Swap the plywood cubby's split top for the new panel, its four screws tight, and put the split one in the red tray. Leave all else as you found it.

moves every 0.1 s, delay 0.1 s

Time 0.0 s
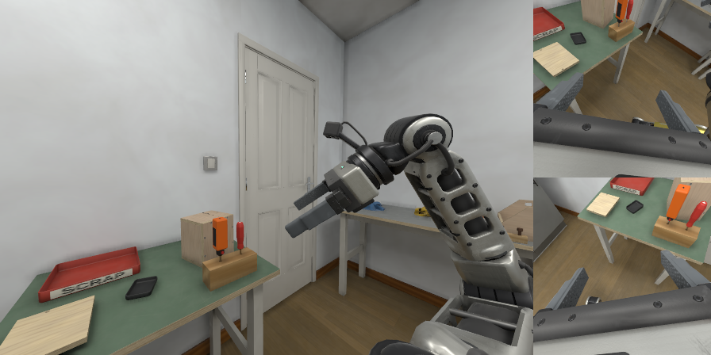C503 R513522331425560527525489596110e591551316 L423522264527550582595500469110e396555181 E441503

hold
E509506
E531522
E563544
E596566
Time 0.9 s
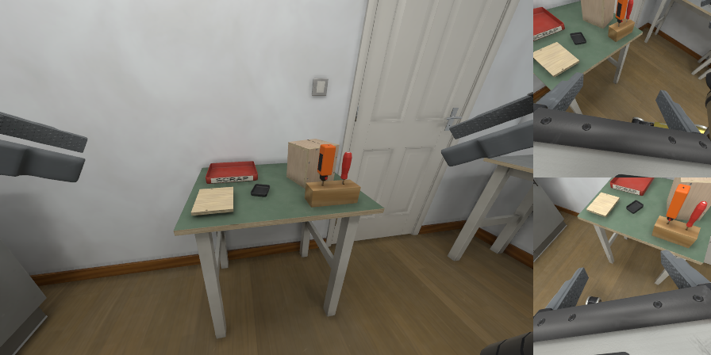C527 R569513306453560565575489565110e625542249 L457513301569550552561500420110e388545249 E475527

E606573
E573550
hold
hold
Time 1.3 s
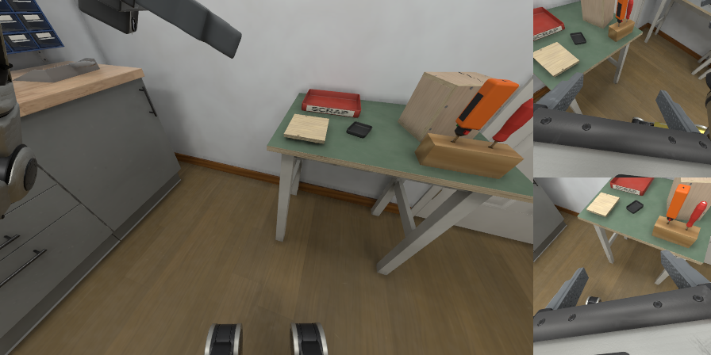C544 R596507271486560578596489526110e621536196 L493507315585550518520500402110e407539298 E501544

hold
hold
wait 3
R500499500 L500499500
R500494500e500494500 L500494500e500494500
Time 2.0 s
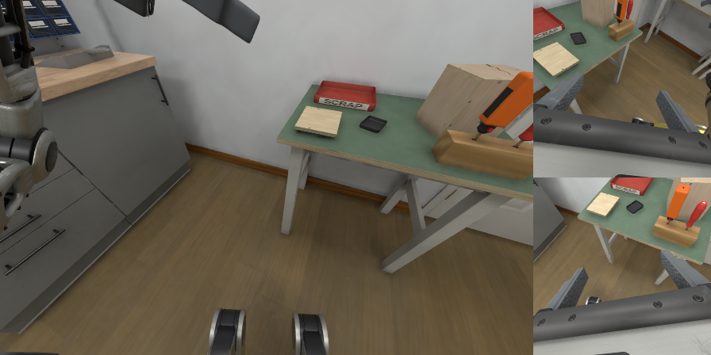C546 R597506269488560579597489523110e620535192 L496506316585550515517500401110e410539301 E503546

R500488500e500487500 L500488500e500487500
R500482500e501482502 L500482500e501482501
R500479500e502480504 L500479500e502481501
R500479500e501480502 L500479500e501480500
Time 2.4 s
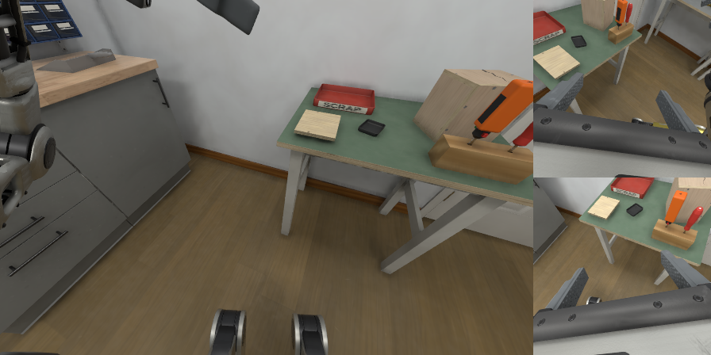C546 R597505269488560579597489523110e621535193 L496504316585550515517500402110e410538301 E503546

R500479500e500479499 L500479500e499479499
R500478500e500478499 L500479500e499478499
R500478500e500478500 L500478499e500478500
R500479500e500479500 L500479500e500479500
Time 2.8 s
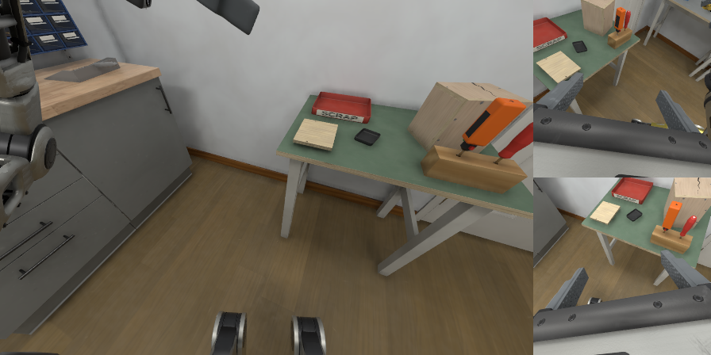C546 R597505269488560579597489523110e621535193 L496505316585550515517500401110e410539301 E503546

R500479500e500479500 L500479500e500479500
R500479500e500479500 L500479500e500479500
R500479500e500479500 L500479500e500480500
R500479500e500479500 L500479500e500479500
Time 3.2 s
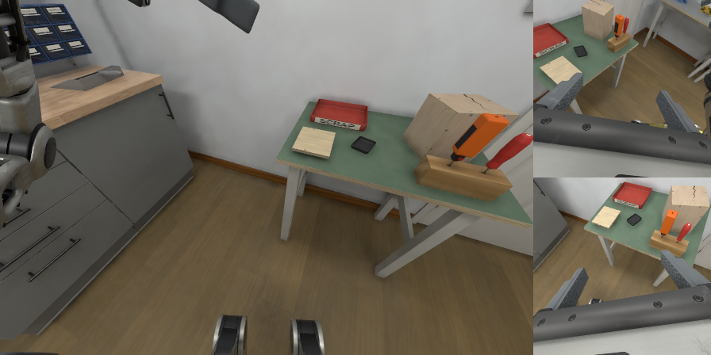C546 R597505268488560579597489523110e621535193 L496504316585550515517500401110e410538301 E503546

R500481500e500480499 L500481500e499480499
R500484500e498483497 L500484500e499483499
R500489500e497487496 L500489500e499488499
R500495500 L500495500
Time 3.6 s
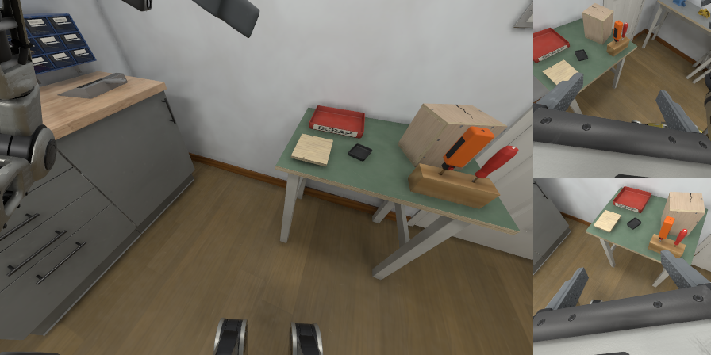C546 R597506269488560579597489523110e621535193 L496506316585550515517500401110e410539301 E503546

hold
hold
hold
hold
hold
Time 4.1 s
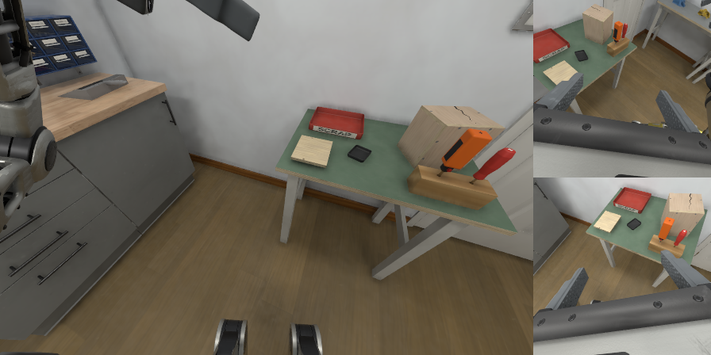C546 R597506269488560579597489523110e620535192 L496506316585550515517500401110e410538301 E503546

B499500494
B496500483
B494500472
L501500499 B492500461
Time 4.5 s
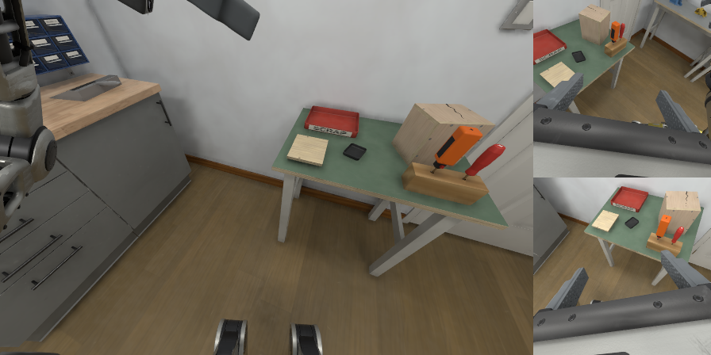C546 R597506269488560579597489523110e621535194 L496506316585550515517500401110e409538300 E503546

L501500500 B490501451
R501500499 B487501443
B486501436
B485501430
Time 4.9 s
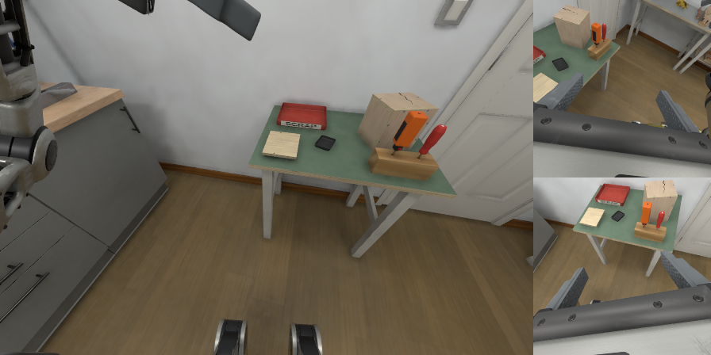C546 R597506268488560579597489523110e621535196 L496506316585550515517500401110e408538300 E503546

B484501426
L500500500 B484501425
R500500499 B484501425
B485501426
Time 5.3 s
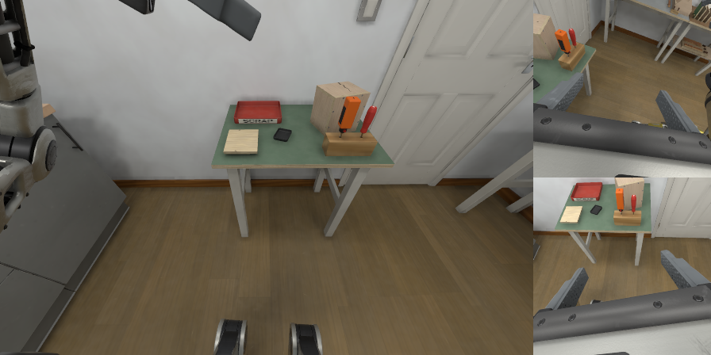C546 R597506268488560579597489523110e621535197 L496506316585551515517500401110e408538300 E503546

B485501430
B486501435
B488501442
B490500450
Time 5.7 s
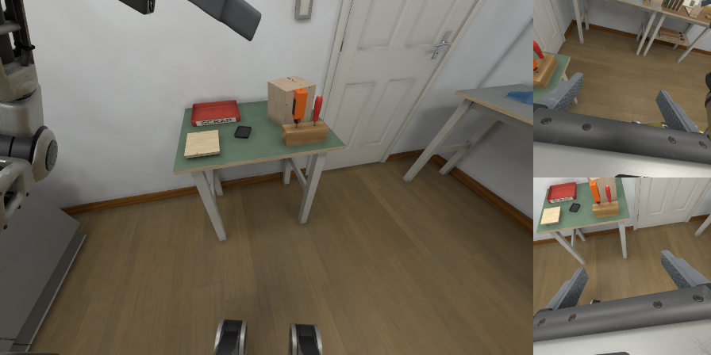C546 R597506268488560579597489523110e621535196 L496506316585551515517500401110e408538300 E503546

R499500501 B491500460
B493500470
R499500501 B496500482
L499500501 B499500493
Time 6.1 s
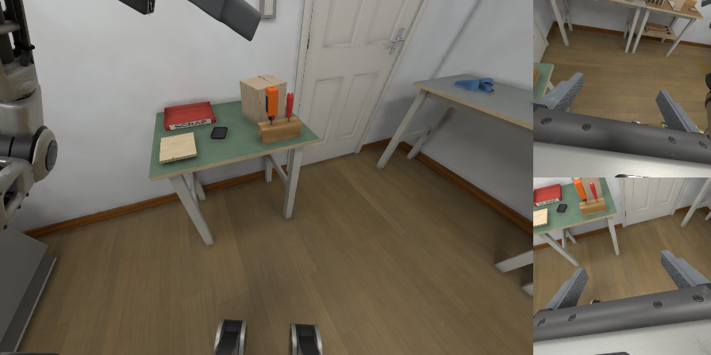C546 R597506268488560579597489523110e620535193 L496506316585550515517500401110e409538301 E503546

R500500502 L499500501 B505500499
B513500501
B522500501
B531500501
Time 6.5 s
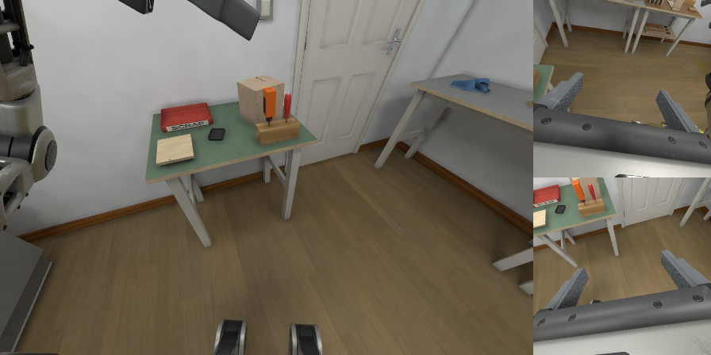C546 R597506269488560579597489523110e620535191 L496506316585550515517500402110e410538300 E503546

B539500502
B546500502
B553500502
B558500502
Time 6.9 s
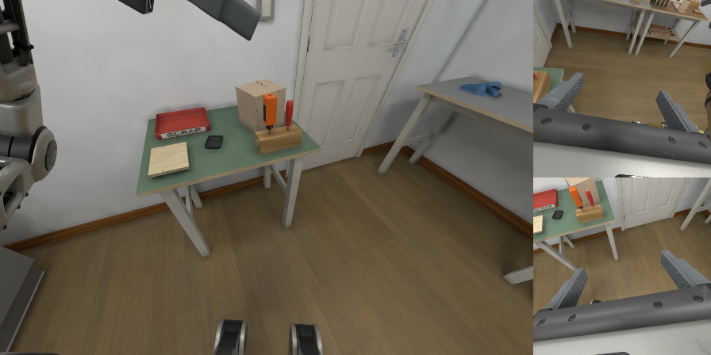C546 R597506269488560579597489523110e620535189 L496506316585550515517500402110e410538298 E503546

B562500502
B565500503
B566501503
B567501503
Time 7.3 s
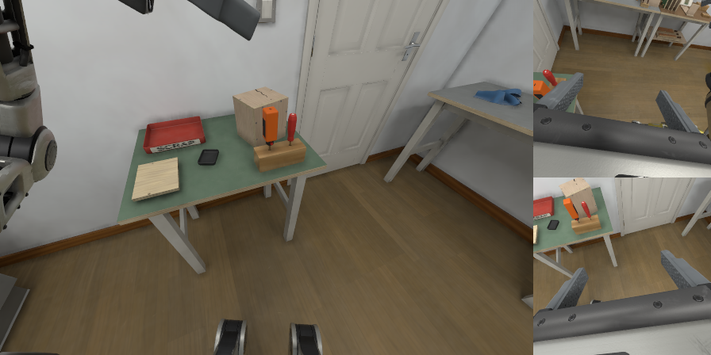C546 R597506269488560579597489523110e620535188 L496506316585550515517500402110e410538298 E503546

B567500503
B565500503
B561500502
B556500502
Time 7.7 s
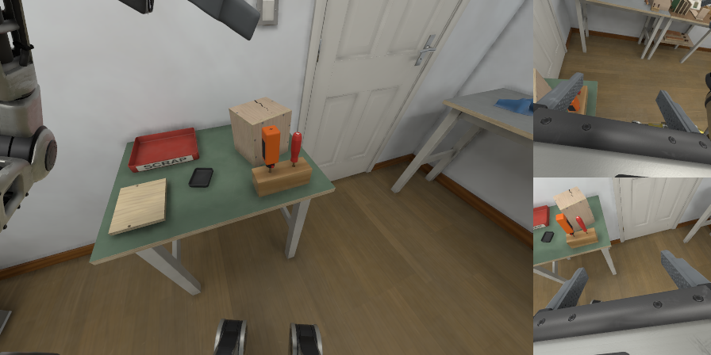C546 R597506269488560579597489523110e620535189 L496506316585551515517500401110e410538298 E503546

B551500502
L500500499 B545500502
B538500502
B530500501
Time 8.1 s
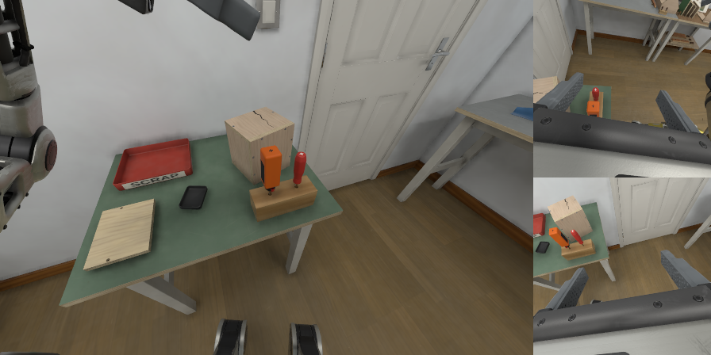C546 R597506269488560579597489523110e620535190 L496506316585551515517500401110e410538299 E503546

B522500501
B513500501
hold
hold
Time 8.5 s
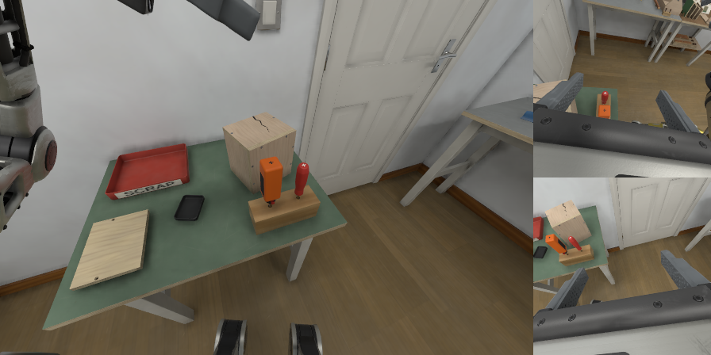C546 R597506269488560579597489523110e620535192 L496506316585550515517500401110e410538301 E503546

R499505506500500500466 L502500500500500500460 B500500500
R498512518 L505503504500500500460
R495520532 L509506507500499500460
R492526542 L512509508500498501460
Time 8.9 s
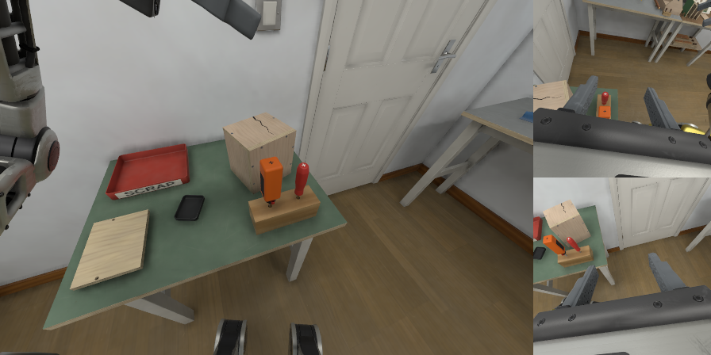C546 R596509274488561579597489523076e620535192 L497507317585551515517500402070e410538301 E503546

R487528547500499501500 L511513510499497502460
R480528550 L508519513498496503460
R472525548499499501500 L504525514499495503500
R464521544499499501500 L500531514499493503500
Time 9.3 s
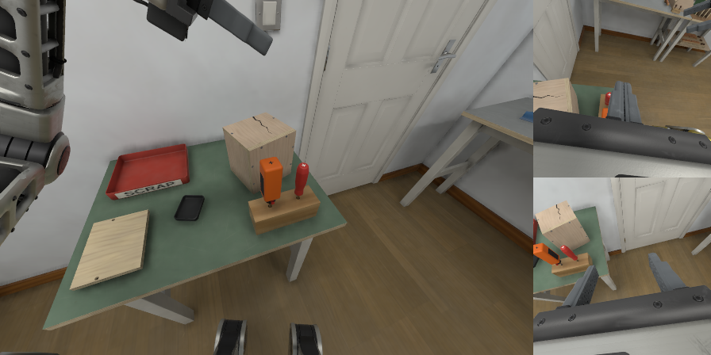C546 R589522295487561578596490524076e624531199 L501514322582554518522499403000e412540302 E503546

R455515538500499502500 L495538514498492504500
R448510531500499502500 L490543515498492504500
R443505523499498502500e501502593 L485547515499492504500
R440502515e488498595 L481550514499493504500
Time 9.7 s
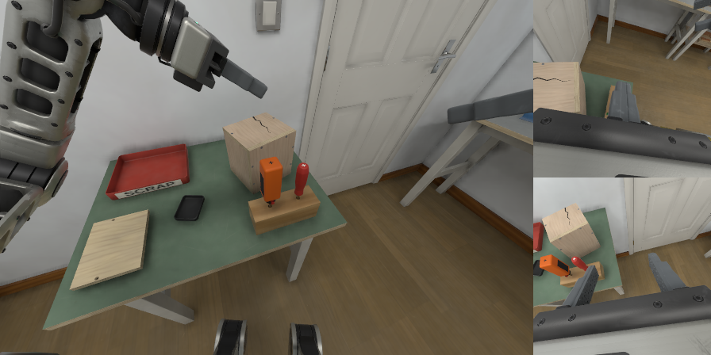C546 R569528311483562577596493526076e631527228 L499531328576559527534498406000e408548299 E503546

R438501508499499501500e476491590 L478552513498493504500
R437502502499498502500 L476553512498492504500
R438506498499498502500 L476554512499491504500
R439512496 L477554512499491504500
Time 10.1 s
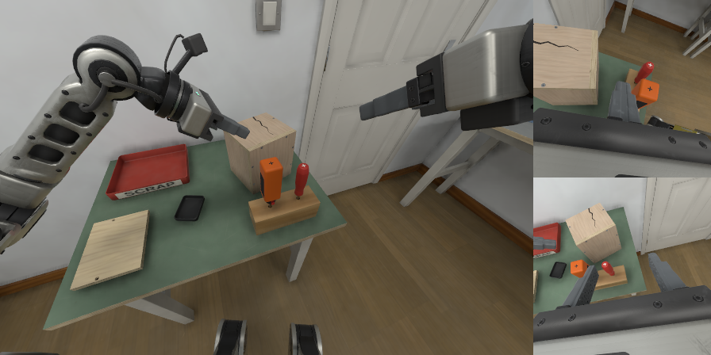C546 R541529314480563575596496529076e621524268 L489555334569564534545499411000e399558288 E503546

R443521495499498502500 L478553511499491503500
R448530494498498502500 L480550511499491503500
R456540497498498502500 L486545510499492504500
R465547500e467519521 L491539510499493503500
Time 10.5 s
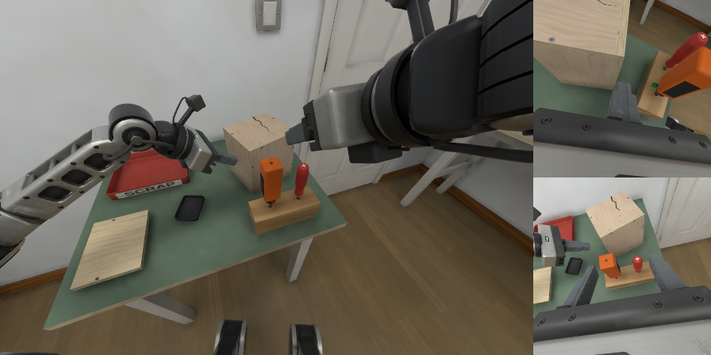C546 R517540312478564573595498531076e598522292 L480578339561568542557500418000e393565276 E503546

R476552502499499501500 L496531508499494502500
R485552502 L499524506500496502500
R493541502500499501500 L501515505
R497526502 L501509503
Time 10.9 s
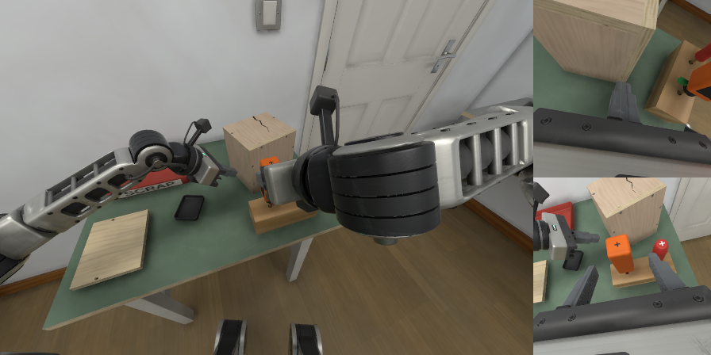C546 R507562312476565573595499532076e587532298 L478591343555570545563501422000e393569273 E503546

R499513501 L501503501
hold
hold
hold
R499503504
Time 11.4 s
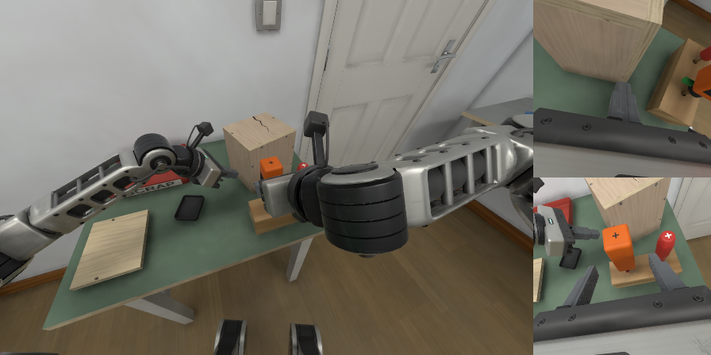C546 R507567313475564573595500532076e588537298 L478592343555570545563501422000e394570273 E503546

R498507509 L500500500
R495513516
R492518521
R491520523
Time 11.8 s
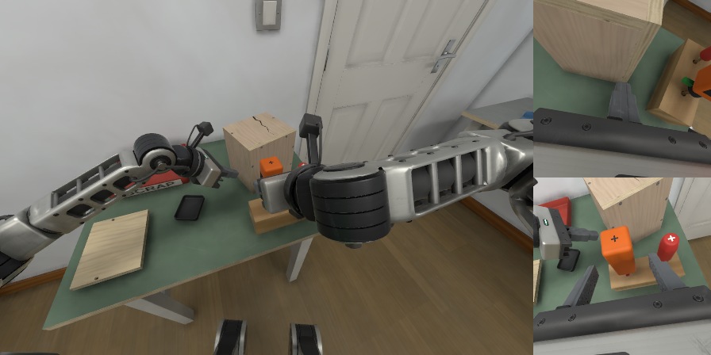C546 R505570317476564573595500532076e588539298 L478592343555570545563501422000e394570273 E503546

R492519523e499506500
R494515517500499500500
R496509510
R498504505
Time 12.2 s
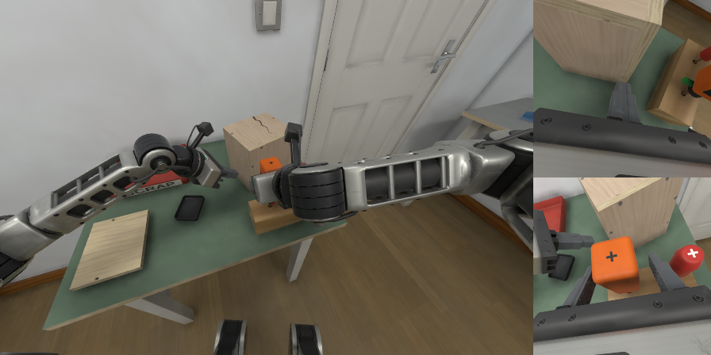C546 R502578326475564572595500533076e587543298 L478592343555570545563501422000e394570273 E503546

hold
hold
R500500500500500500460
R501500500500500500460
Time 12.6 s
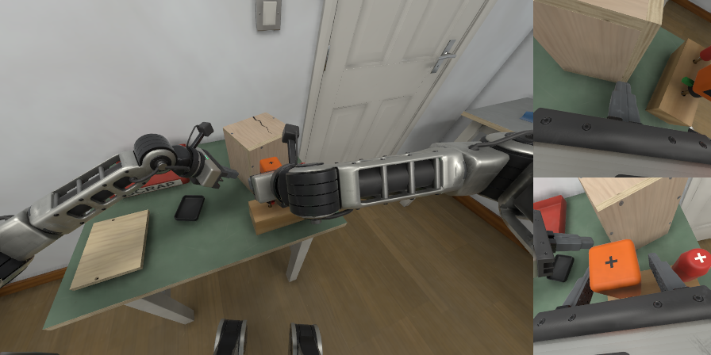C546 R501580328475564572594500533076e587543298 L478592343555570545563501422000e394570273 E503546

R501500500500500500460
R500500500500500500490
R500500500500500500490
R500500500500500500490
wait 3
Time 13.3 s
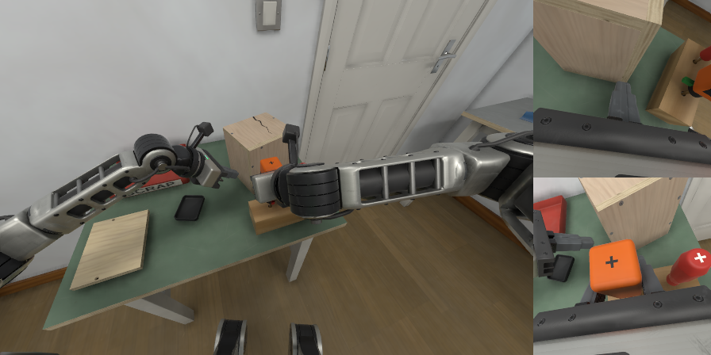C546 R501580328475564572594500533042e587543297 L478592343555570545563501422000e394570273 E503546

hold
R500494500
R500486500
R500475500
R500465499
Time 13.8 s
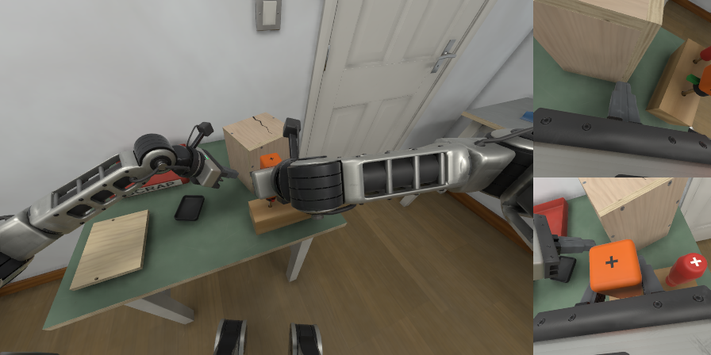C546 R502576328475564572594500533042e587542298 L478592343555570545563501422000e394570273 E503546

R500459499500498499500
R500457500499494499500e506472499
R500456500497486498500
R499457499497477498500
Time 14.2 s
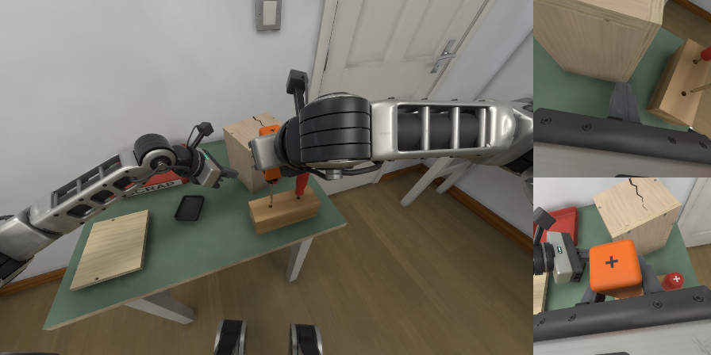C546 R501558327471566569592499540042e588532298 L478592343555570545563501422000e394570273 E503546

R500460499497471499500
R501463499498468499500
R501465499499467501500
R502467499500467502500
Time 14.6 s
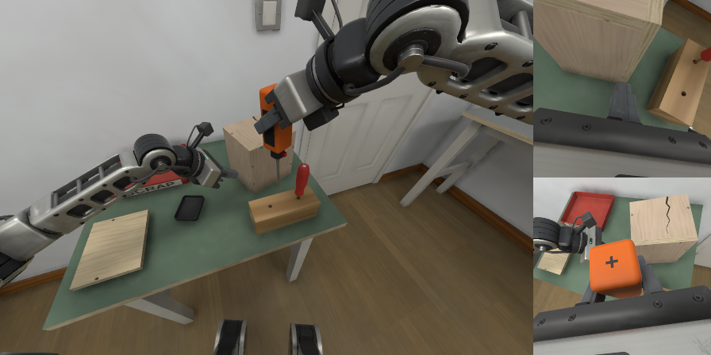C546 R501541327446569547565500576042e598525292 L478592343555570545563501422000e394570273 E503546

R503468499502469503500
R504469499502473504500
R503476499502481504500
R501484500502489502500
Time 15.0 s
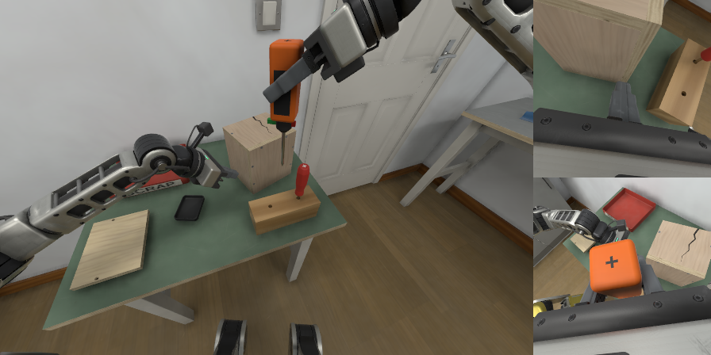C546 R503527326427565520527501596042e601526290 L478592343555570545563501422000e394570273 E503546

R501492500501495501500
hold
hold
hold
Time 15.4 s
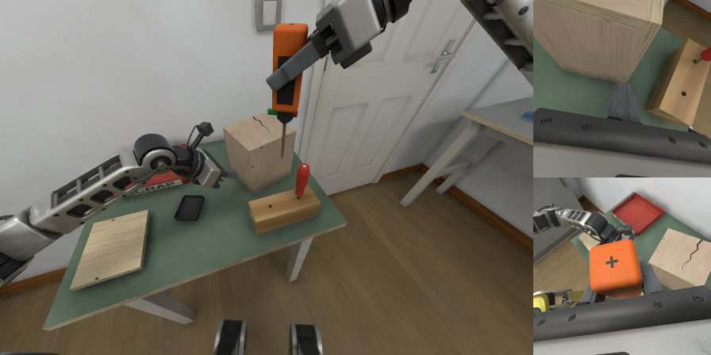C546 R503524326425564516520500598042e600527291 L478592343555570545563501422000e394570273 E503546

L502502502500499500500
L505505504
L508509507499499500500
L511511510499498500500
L512511510499497500500
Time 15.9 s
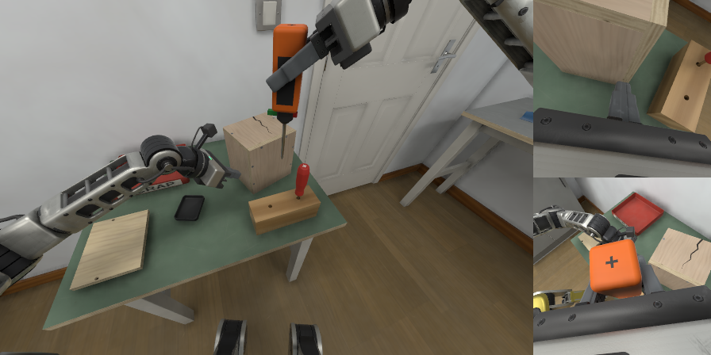C546 R503524326425564516521500598042e600527291 L480594345554570546564501423000e396572275 E503546

L512509508500497500500
L512505504500497500500
L513502501500496500500
L513500500500494500500
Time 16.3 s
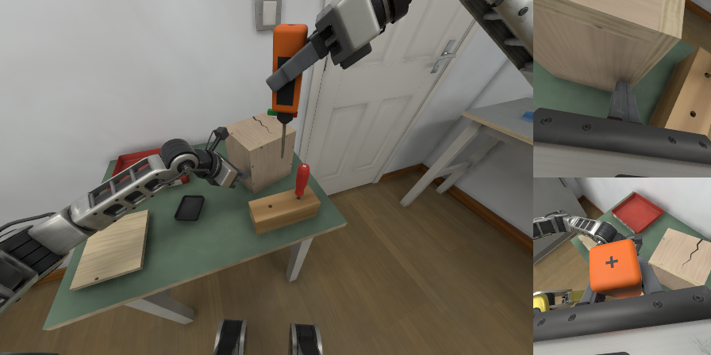C546 R503524326425564516521500598042e600527291 L486598349552571547567500426000e402575278 E503546

L514499499500494500500
L514499498500494500500
L514500498500494500500
L514500498500494499500
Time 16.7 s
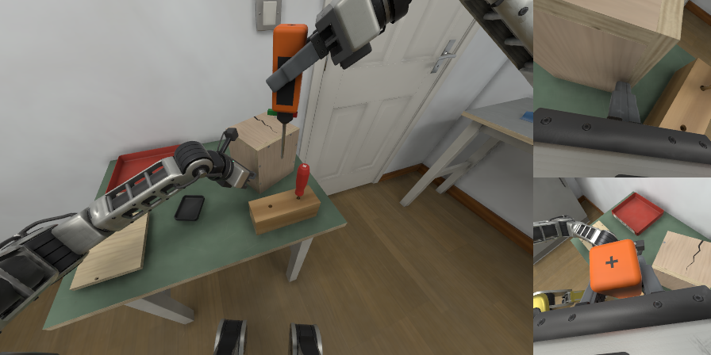C546 R503524326425564516521500598042e600527291 L491598348547571552574500432000e408578280 E503546

L514500498500494499500
L513500498500494500500
L512500498500495500500
L509500499500496500500
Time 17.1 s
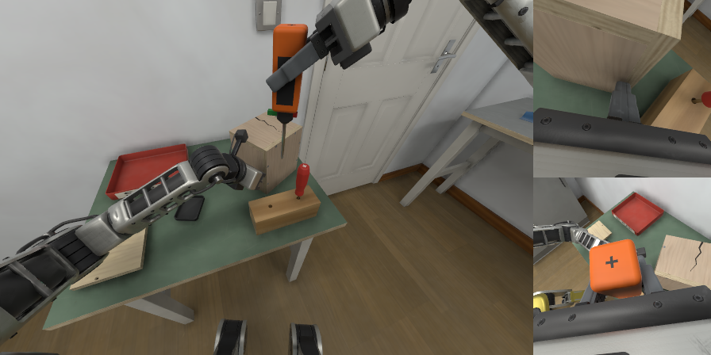C546 R503524326425564516521500598042e600527291 L497598347542571556580500440000e415582281 E503546

L505500500
hold
L501500501
hold
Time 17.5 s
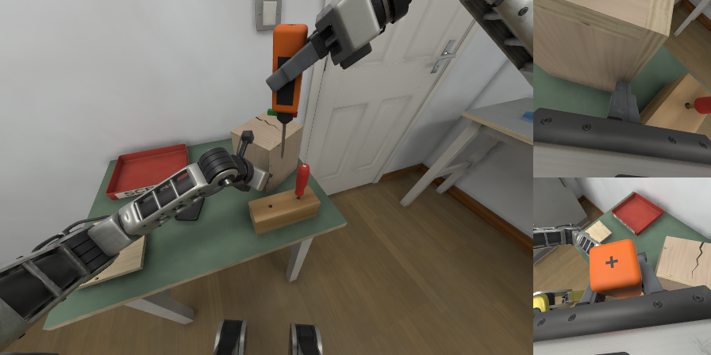C546 R503524326425564516521500598042e600527291 L500598347540571558582500443000e418583282 E503546

hold
L501500502
L502500503
L504500504
L505500504
L504500503
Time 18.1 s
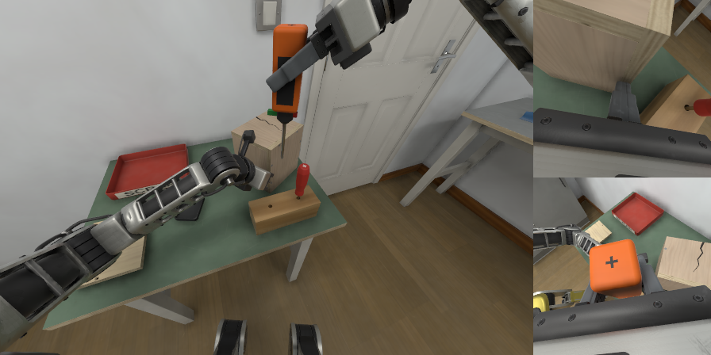C546 R503524326425564516521500598042e600527291 L501598348540571558582500443000e419583283 E503546

L502499502
L501499502
hold
L501500501
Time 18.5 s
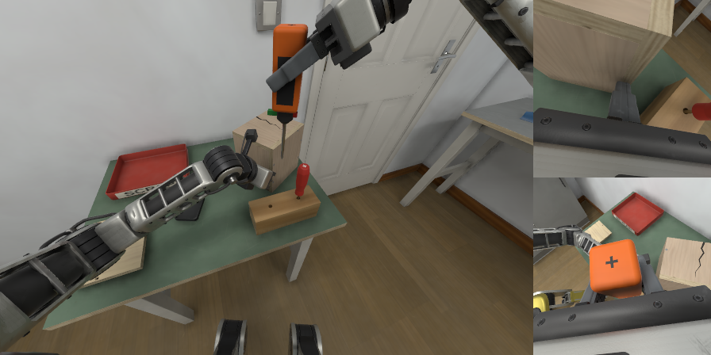C546 R503524326425564516521500598042e600527291 L502598348540571558582500443000e420583284 E503546

hold
R500499500 L500500500
R500498500 L498499498
R500494499 L494497496
R499484497498501500500 L487491495
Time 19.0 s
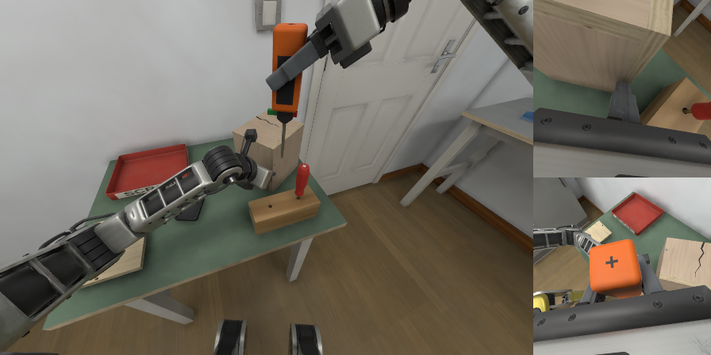C546 R503524326425564516521500598042e600527291 L501598348541571558582500443000e420583283 E503546

R499473495495504500500 L482485495
R500464495489510502500 L480480500
R503462495483515503500 L480478505500500499500
R507468498479519504500 L482478509500500498500
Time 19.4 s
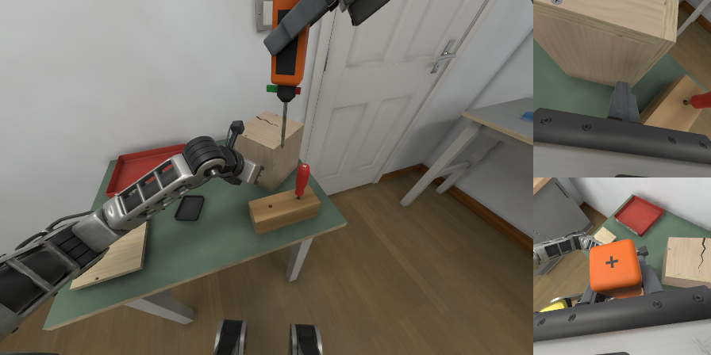C546 R503511324425565515531513594042e597520292 L494591347541571558582500443000e414580283 E503546

R510476501476522504500 L485479512499500498500
R514484504475523504500 L488480515499500498500
R517490506475523505500 L490480516499500497500
R520496508475523505500 L491480518499500497500
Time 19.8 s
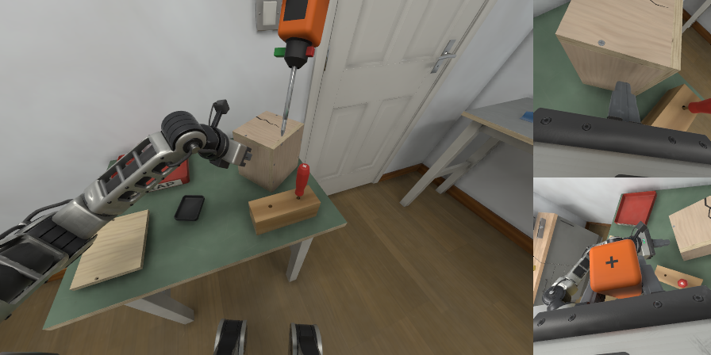C546 R508502325427566516557546568042e597512290 L487581353543570557582496443000e410575285 E503546

R522501510475523504500 L493481521499500498500
R524506511475524504500 L495482522499500498500
R525511512475524504500 L496482523500500497500
R527515513475524505500 L498484524500501497500
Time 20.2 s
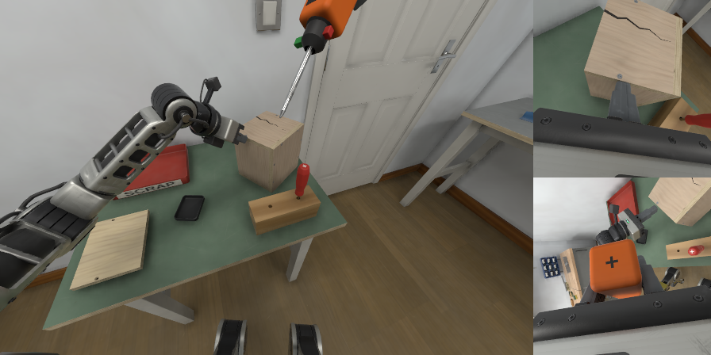C546 R518503330428567517569569521042e602511286 L484573362546569556582492443000e411570289 E503546

R528519514475524505500 L499485524499501498500
R529523515475524504500 L500486525499500498500
R528526515476523504500e514508488 L502487526499500497500
R528530514476524505500 L502488526
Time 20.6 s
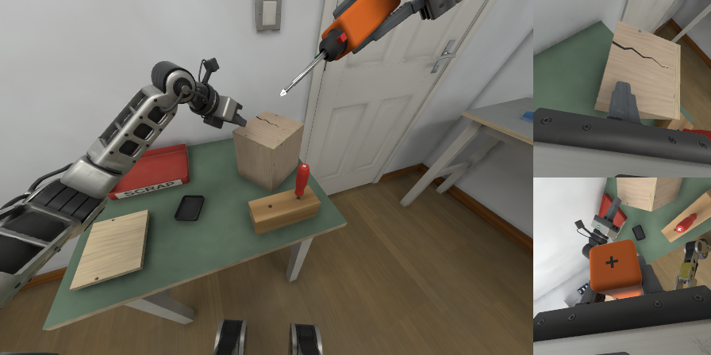C546 R531513336429569517562572468042e608515282 L484567373549568554581488442000e415565295 E503546

R528531514476524505500 L503490525500500498500
R528533514476524505500 L504493524499500497500
R527536514476524505500 L504494524499500497500
R525537513476524505500 L505496524500500498500
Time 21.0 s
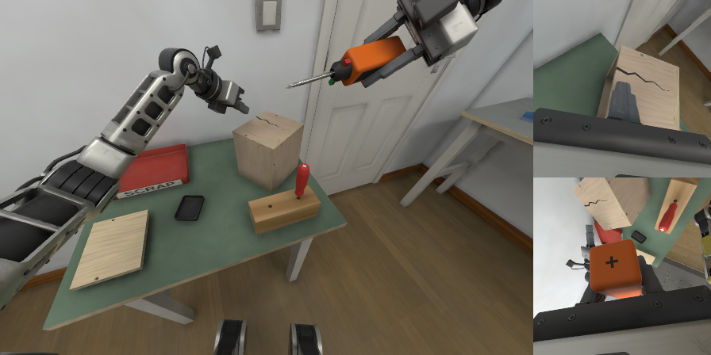C546 R543527343430570518536555425042e613520277 L486563385552567553580484442000e422559301 E503546

R523538512476524504500 L506498522500500498500
R521539511477525504500 L506501521499500497500
R519539509477525505500 L506503519499500497500
R517539507477525505500 L506505517499500498500
